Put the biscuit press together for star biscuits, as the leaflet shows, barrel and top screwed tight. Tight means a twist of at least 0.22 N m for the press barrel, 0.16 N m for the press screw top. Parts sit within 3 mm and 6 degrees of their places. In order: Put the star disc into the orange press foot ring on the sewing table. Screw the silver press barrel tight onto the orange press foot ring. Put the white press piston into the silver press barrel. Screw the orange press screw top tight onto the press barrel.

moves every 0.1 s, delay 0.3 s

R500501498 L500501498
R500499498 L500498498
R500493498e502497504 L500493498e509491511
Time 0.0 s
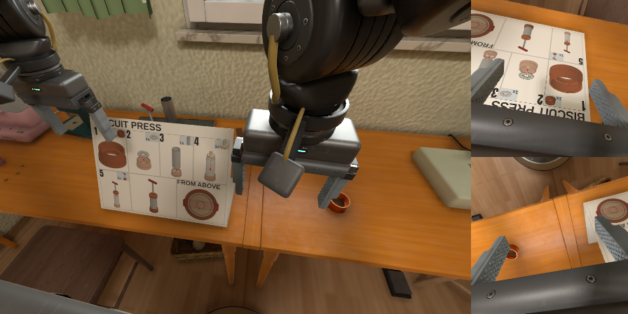C546 R514565290500600500402500519110e577487280 L417570330499600501402499519110e375492278

R500486498e502488504 L500485498e508483511
R499478498e501481504 L500478498e508476511
R499473498e501478502 L500473498e510473510
R499471498e501478501 L500471498e511473509
R500476498e502481503 L500476498e510475511
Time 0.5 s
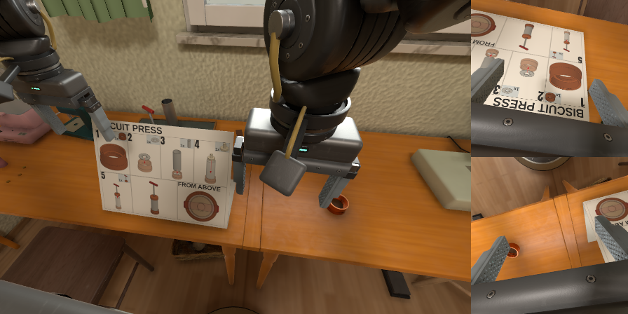C546 R515565290500600500402500519110e577488280 L417569330499600500402499519110e375493277

R500478497e502482504 L500478498e509476511
R500479498e501481504 L500479498e509477512
R499479498e501481504 L500478498e509477512
R499479498e501481505 L500478498e509476512
R500479497e501482505 L500478498e509476512
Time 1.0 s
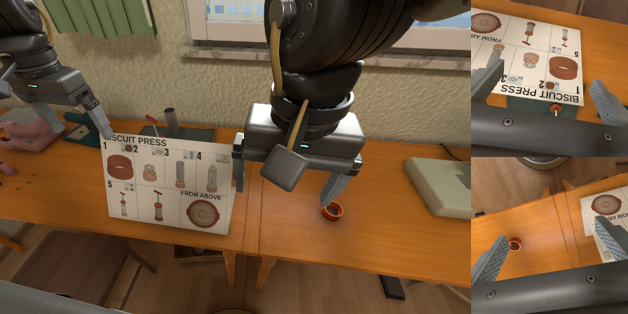C546 R515563289500600500402500519110e577487279 L416568330499600500402499519110e376492277

R500479498e502482504 L500478498e509476512
R500480498e501483505 L501480498e509477513
R499485498e501485508 L500485498e508479514
R499493498e501493508 L500492498e508487514
R499499498
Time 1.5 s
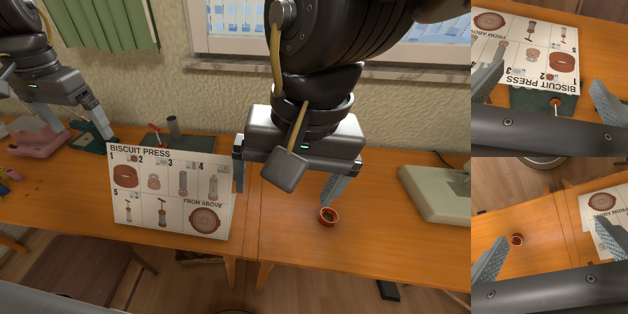C546 R515563289500600500402500519110e577487279 L416568330499600500402499519110e375492277

hold
hold
hold
hold
B502500494
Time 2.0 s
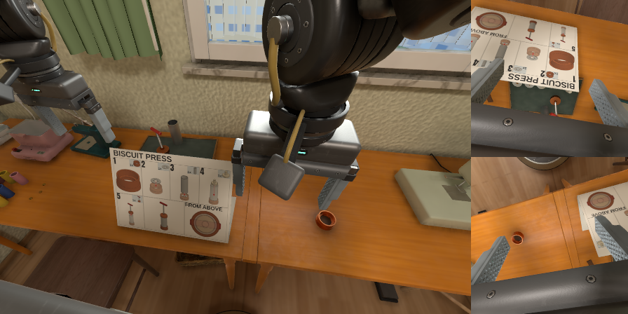C546 R514565289500600500402500519110e577487280 L417570330499600500402499519110e375492277

B505500481
B509500465
R503501500 L503501501 B512499451
B515499440
B517499431
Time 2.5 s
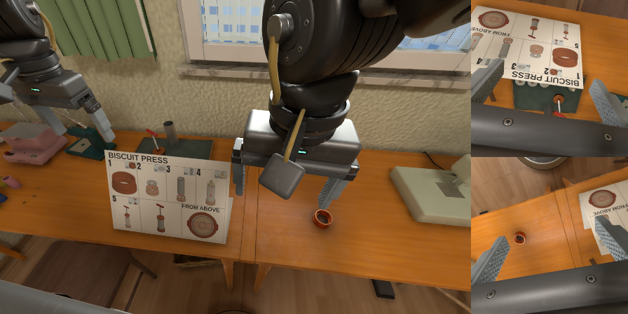C546 R515565289501600500402500519110e577487281 L417570330500600501402500519110e375492276

R501501497 L502499498 B518499427
B519498426
B517498426
L501501498 B514499432
B512499442
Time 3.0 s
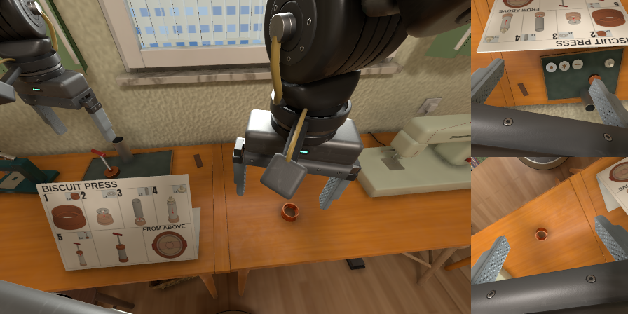C546 R515565289500600500402500519110e575487281 L417569330499600500402499519110e373491273

L500499495 B509499456
L498499495 B506500472
R497500497 B503500488
L497501496
hold
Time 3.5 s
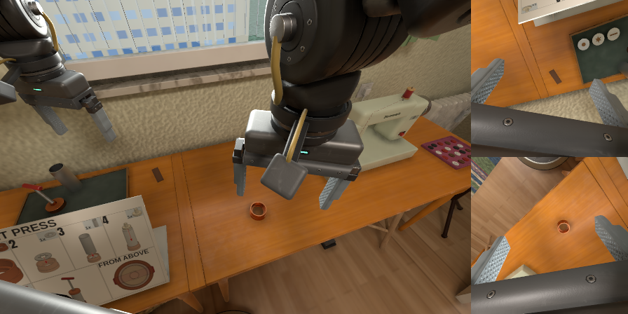C546 R515565289500600500402500519110e576487280 L417569330499600500402499519110e374491276

hold
hold
hold
hold
hold
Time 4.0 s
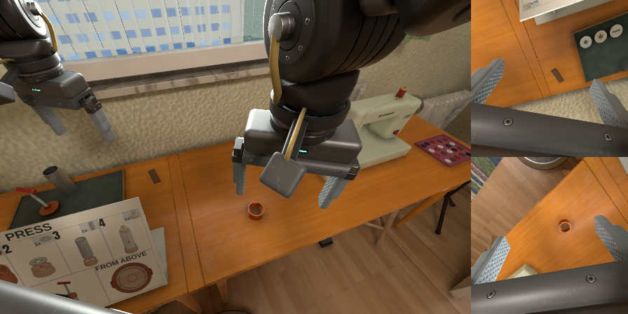C546 R515565290501600500402501519110e578487280 L417570330500600500402500519110e377492278

hold
L504500499
Le505496501
Le510489495
Le513486492
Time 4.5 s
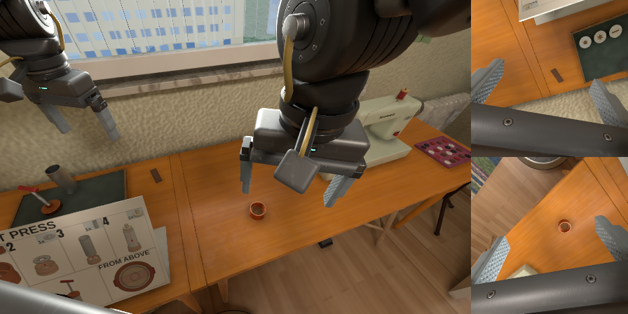C546 R518565291501600500402501519110e584488282 L420570331500600500402500519110e382491280

R504501498500500500485 L505500499e512487492
R504503499499502500500 L502501500501500500500e505493494
R503506500497505501500e484501505 L499503501502501500500
R502516504492515503500e490509511 L490510505506503500500
R501528508486526506500 L478519511511505499500
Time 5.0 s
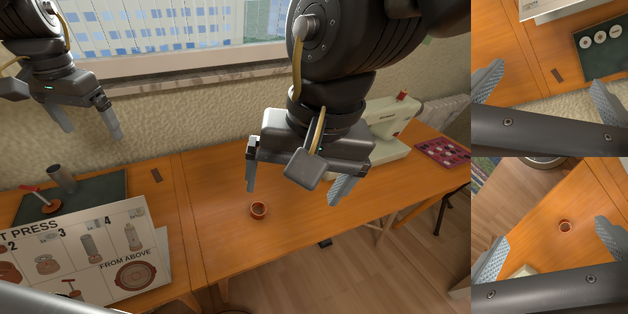C545 R520565291501600500402501519103e587489282 L421570332499600500402499519110e390484278

R501543513481536510500 L464530516517508498500
R500554519479542514500 L454537521521510498500
R499560523480545517500 L448541523524511497500
R498562525483546520500 L446541523525510496500
R498556523487542521500 L450537518523509495500e443588474
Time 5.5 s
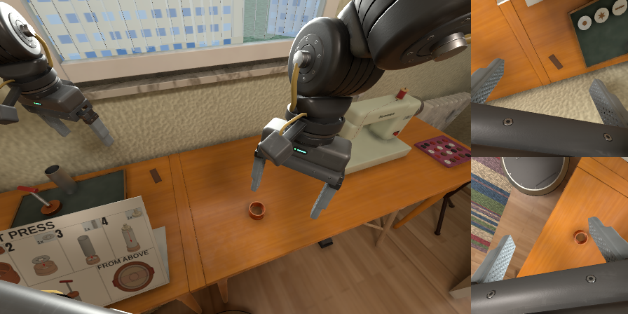C546 R519578295487597481416499555095e590499289 L409578336501599517404497527110e378488273

R497548520492537520500 L457532514520508495500e464567476
R497541519495533518500 L462528512517507495460e481539479
R499543523498535520500 L464526511516506496460e491519484
R503551531500540524500 L466525511514506496462
R508557536503544526500 L474526507507509499500
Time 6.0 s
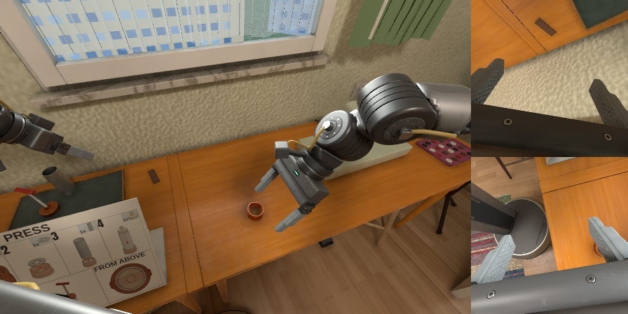C546 R516605307442580483473500596095e613540295 L385596347515585550409492540110e346525255

R512558539507545526500 L483527499497513503500
R515553536508539521500 L492529491489517508500
R517548530507528514500 L494532486484518511500
R515542526507520510500 L494535483482519513500
R512537522506514507500 L494533481483518513500
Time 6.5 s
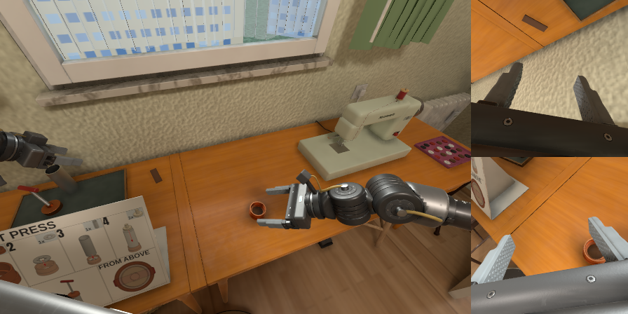C546 R520630324421551533539500592095e635583279 L375610351526580554416491554066e348531252

R509529516504508504500 L494526482486514510500e501531526
R506520511 L494518485490509508500
R505517508 L494514488492507508500e505506520
R504516507501501500500 L496514491493508508500e508490522
R503517507 L497515492494508507500e512479525
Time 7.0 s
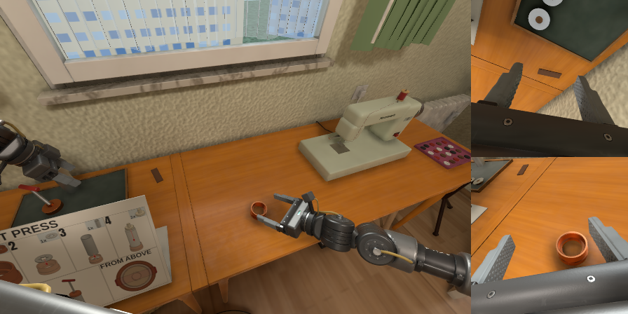C545 R526648335427538557562501579095e635607264 L372625345521595524437494577066e350542266

R503518507 L497516493494509507500e516474529
R503519508 L495517492493510508500e518478532
R504522509 L494519491491512511500e522483539
R503523509 L494518490491512511500
R502516506 L496512493495508508500
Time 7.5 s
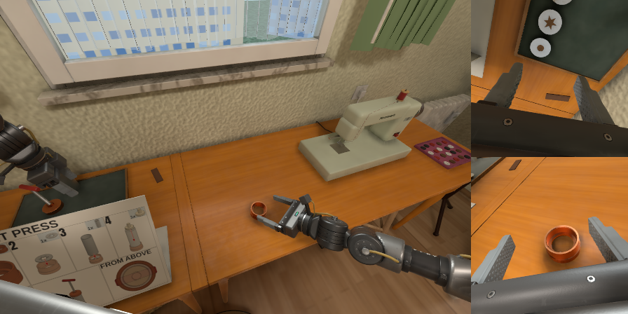C545 R527656339428538558562500578095e632610265 L369633342511599511449497586066e354537276

L498504496498503503500
hold
L497500495
R496499497
hold
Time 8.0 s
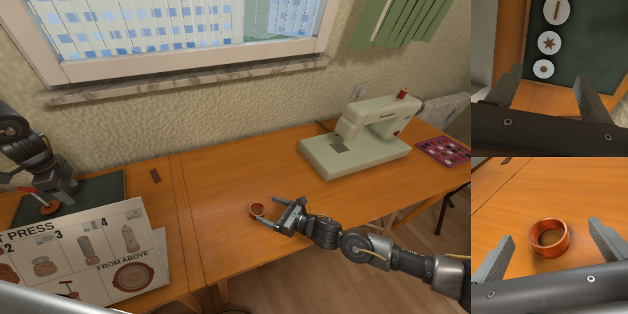C546 R525664341427537558562501578095e624613264 L364638338499600499461500592066e357531286

hold
hold
R502501498
R504502498
R504502498
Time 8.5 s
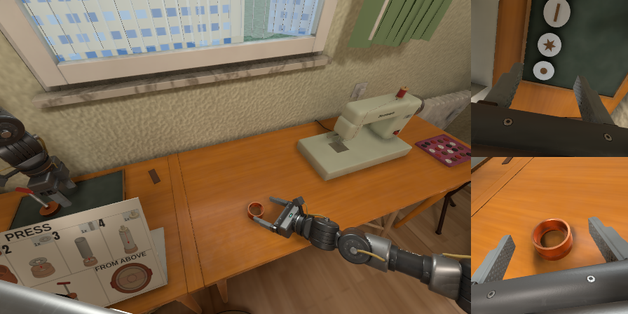C546 R523663340428538558562500578095e622614264 L361639337500600500461500592066e354532284

hold
hold
hold
L500498499502499500500
L497497500505499499500
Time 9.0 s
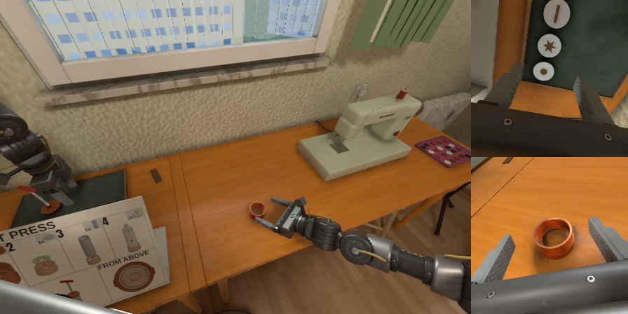C546 R526663341428538558563500578095e626614265 L364639338500600500461500592066e358531286

L492495500508498498500
L488494500509497497500e485519479
L485494499510496497500e485520476
L482494497510496497500e488517478
L483494497510497497500e490517479
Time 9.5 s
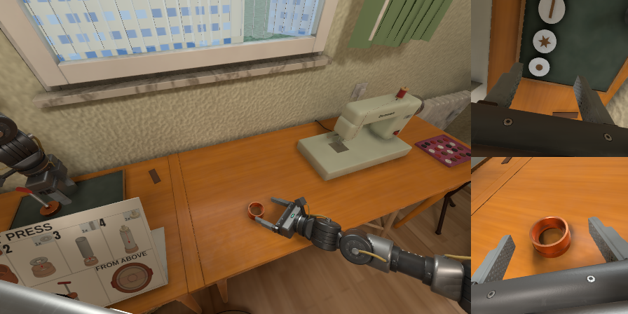C546 R524664340428538558563501578095e622614263 L360637338501600507460494591066e352533280

L488492500511497497500e492517482
L492492501510497498500e495510487
L494493500509497499500e497502490
L496495502509497499500
L497494505509496498500
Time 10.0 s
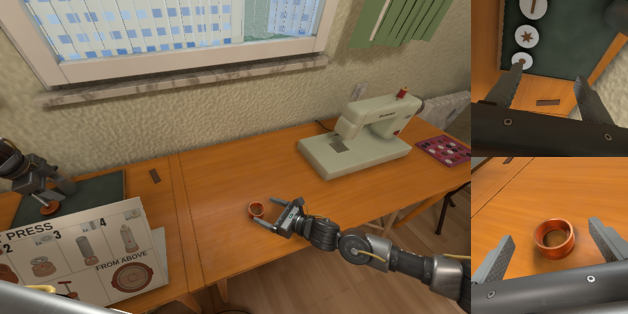C546 R523663340428538558562500578095e624614264 L355635341507597524453482587066e346543266

L497492506509496498500
L498492506509496498500
L498491505509497499500
L497494505508497499500
L496499503506497499500
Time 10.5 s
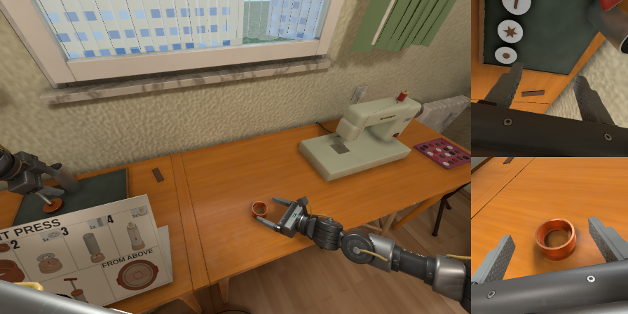C545 R530663342428538558562500578095e631614266 L356633345508592539447471580066e352537263

L505515497497501501500
L517528491486506503500
L524535487479509505500
L522534485478508506500
L522532484478507505500e510595533
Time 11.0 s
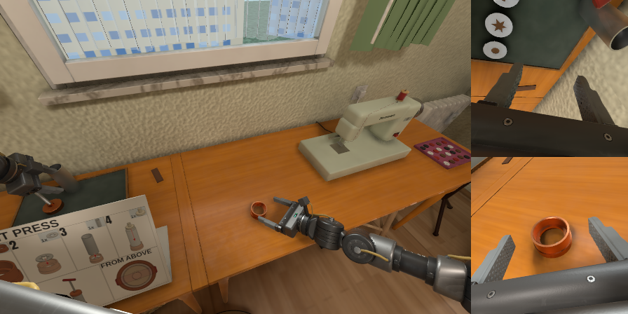C545 R529664342428537558563500578095e629613266 L353634346507590543446467578066e349536260

L521527486481506504500e516575536
L520520491485505504500e518541538
L514515493488504505500e515515532
L509509495492502504500e511504525
L504504496496501502500
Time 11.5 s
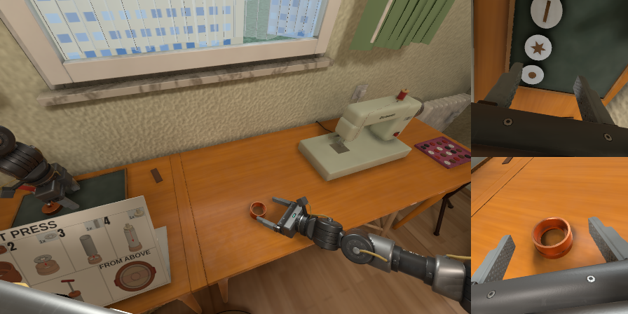C546 R527664341428538558562500578095e627614265 L362649340503599510458492591066e350568272

hold
hold
hold
hold
hold
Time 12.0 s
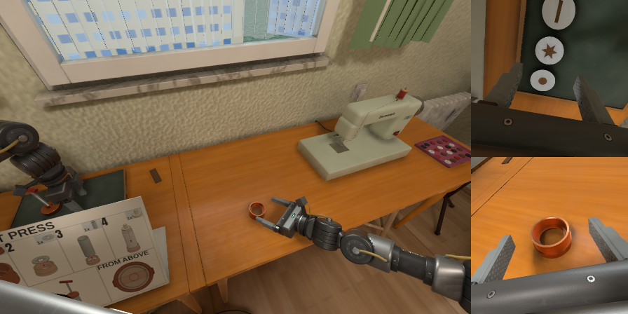C546 R525664341428538558563500578095e625614264 L364652338499600500461500592066e351570279

hold
Le505500512
L499501497500500500500e505496512
Le505495513
Re496498507 Le506496514
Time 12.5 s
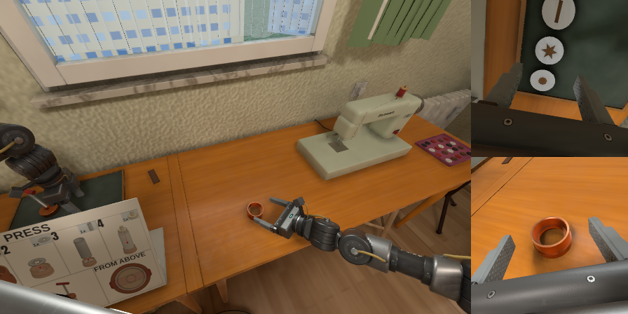C546 R522663340428538558562500578095e621614264 L361652337500600500461500592066e348569277

L503499500
Le505495512
Le505495513
Le504493511
Le505494511
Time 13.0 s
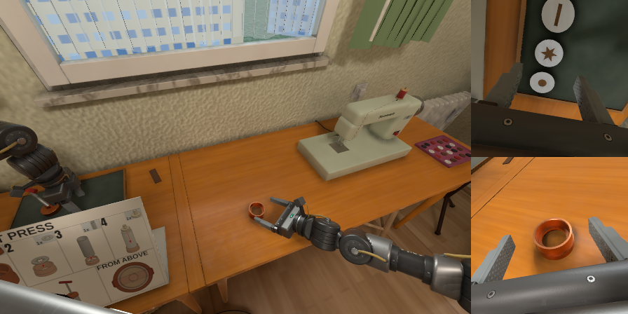C546 R524663340428538558562500578095e624613265 L362653338500600500461500592066e350565279

Le504493511
hold
Re495502506 Le505493511
Le505491512
hold
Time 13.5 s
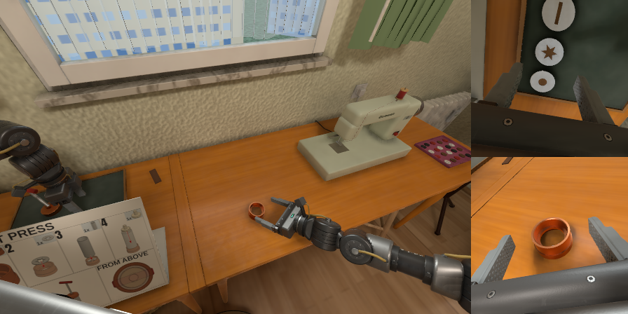C546 R525664341428538558563500578095e624613265 L363653338499600500461500592066e350560281

hold
hold
hold
hold
hold
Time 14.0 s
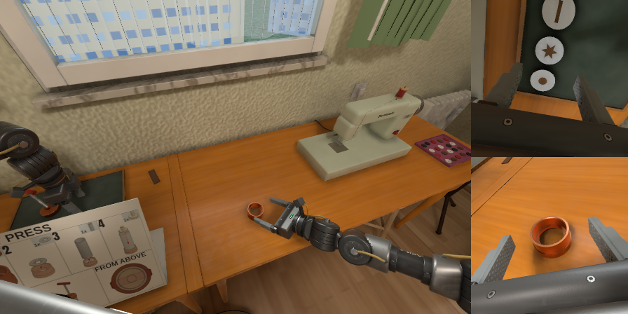C546 R522664340428538558562500578095e621614264 L361653337499600500461500592066e348558280

R499502499 L501503498
R497506500 L501509498
R492513504 L500523498
R489520508 L500536498e511510523
R487524511 L500544498e514513525
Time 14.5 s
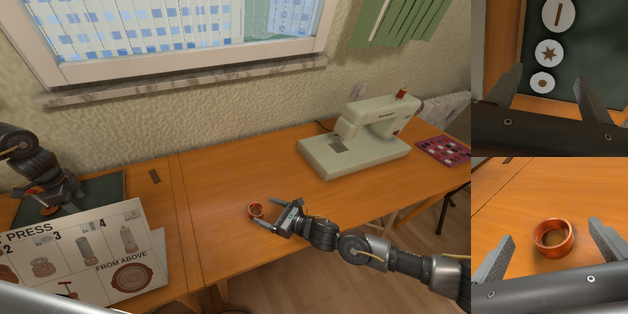C546 R522664340428538558562500578095e622614265 L361654337500600500461500592066e349558280

R487523510 L500541500e515514526
R490515507 L500530498
R494510502 L500518497
R498503500 L501506498
hold
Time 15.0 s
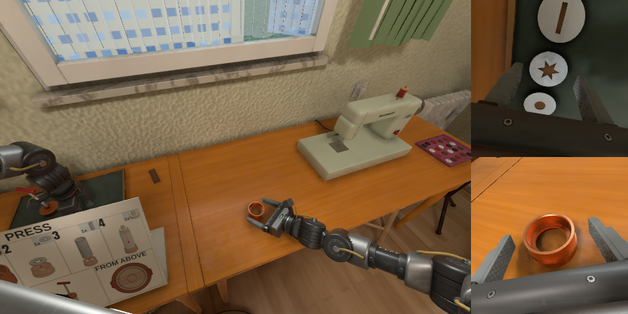C546 R516673344427538558562500578095e614618267 L361671337500600499461500592066e352562286

hold
R500500499500500500460 L500500498500500500474
R500500499500500500460
R500500499501500500460
R501500499501500500465
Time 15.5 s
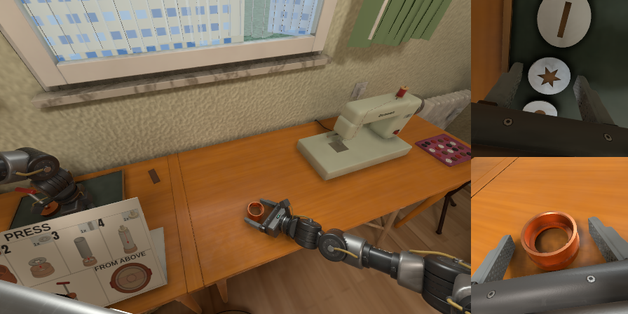C546 R515674345428538558562500578095e610620268 L360674336500600500461500592066e352563287

hold
hold
hold
hold
hold
hold
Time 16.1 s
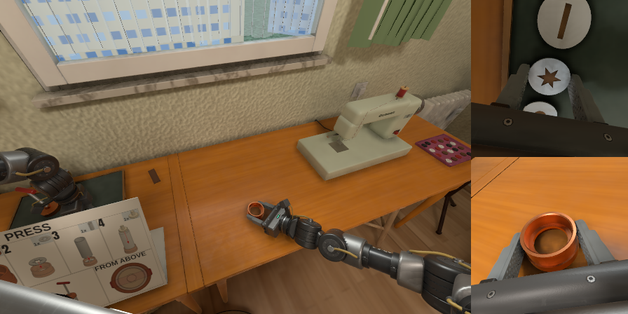C546 R515674345428537558562500578064e611620268 L360674336500600500461500592051e352563287

hold
hold
R502501499 L502499498
hold
R502501499
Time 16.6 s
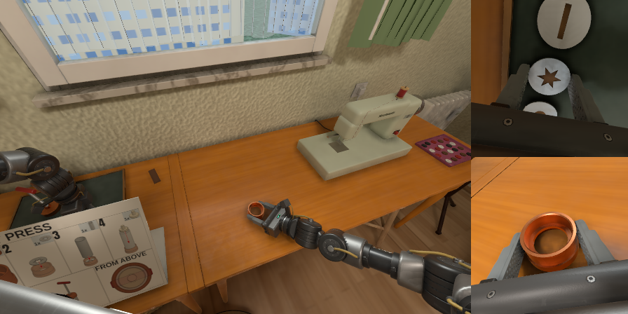C546 R515674345428537558562500578064e611620268 L361674336500600500461500592051e353563287

R502501499
hold
hold
R501495499 L502495499
R499489500 L504488500500501500500
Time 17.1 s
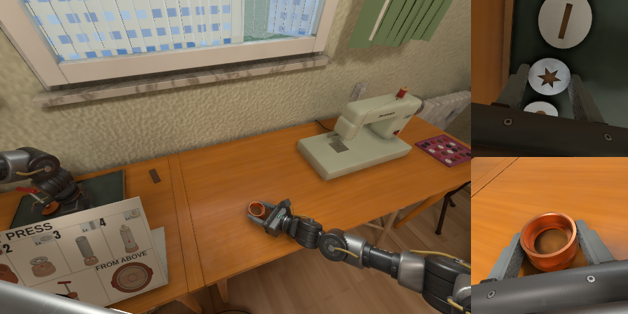C546 R516674346428537558562500578064e612620269 L361674337500600500461500592051e354563288

R491482503 L512474502500504500500
R481481506500500501500 L522465506500507500500
R464486511 L538466512500512500500
R450494516 L551476518499515501500
R439500520 L561488523499518501500
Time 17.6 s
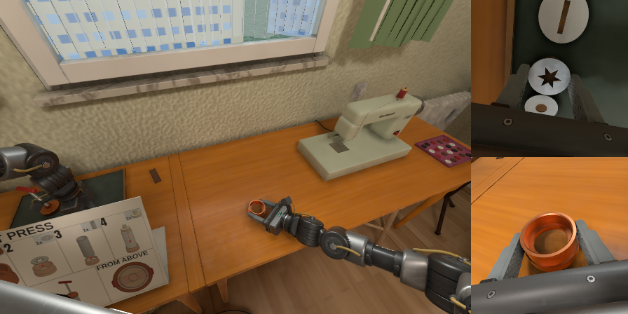C546 R516671346428537558563500578064e614619270 L364669337500600500463500593051e354562287

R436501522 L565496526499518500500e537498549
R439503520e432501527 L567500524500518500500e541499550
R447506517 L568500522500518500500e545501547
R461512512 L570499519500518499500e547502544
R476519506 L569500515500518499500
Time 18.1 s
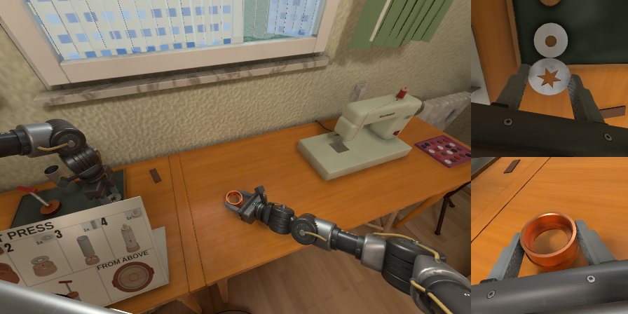C546 R492667355427537558562500578064e594621280 L388659347499600500488500599051e363558300

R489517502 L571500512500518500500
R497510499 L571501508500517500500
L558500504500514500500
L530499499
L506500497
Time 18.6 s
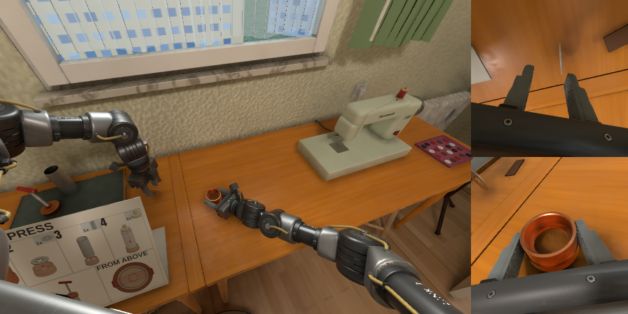C546 R473674361427537558562500578064e572623284 L421659357499600500518501598040e383558320

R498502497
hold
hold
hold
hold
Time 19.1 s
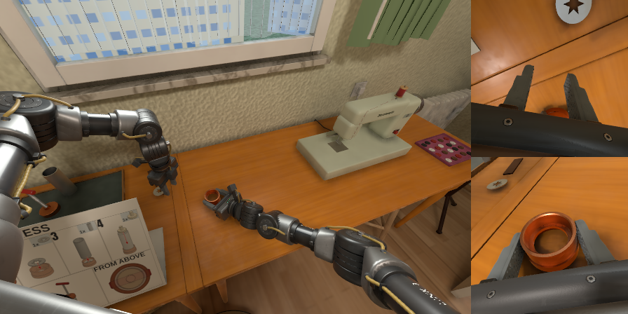C546 R471674360427537558563500578064e568623284 L434659358499600500530501595040e390559325

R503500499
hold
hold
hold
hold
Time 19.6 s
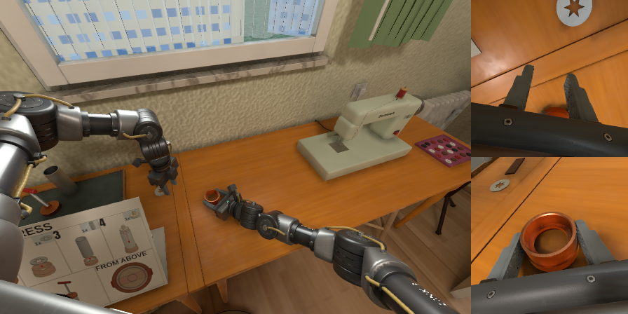C546 R471674360427537558562500578064e569623284 L434659358499600500530501595040e391559325

L497502500500502500526
L493504503500505500500
L482510509500510500500
L471516515501515500500
L463521520501515499500
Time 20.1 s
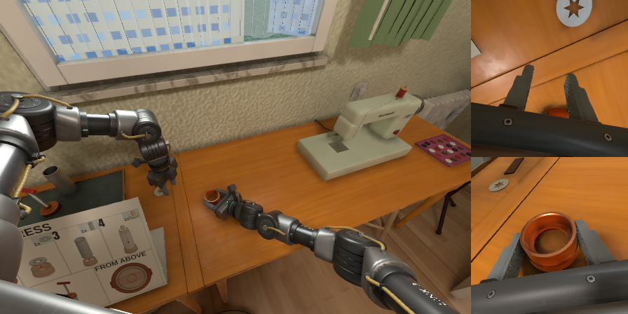C546 R471674360428537558563500578064e569623284 L433659358500600500531500595040e390559325

R500501499 L463520520501512499500
R500501499500500499500 L472515515
L484509509
R501501498500500500500 L493504503
hold
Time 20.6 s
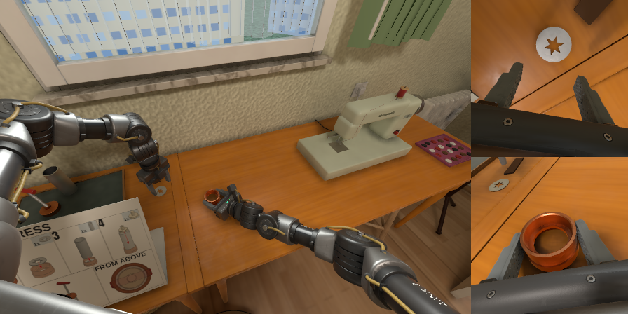C546 R471674360428537558563500578064e569623284 L420667366500600500550500587066e387563323

hold
L501500498
hold
hold
L501504497
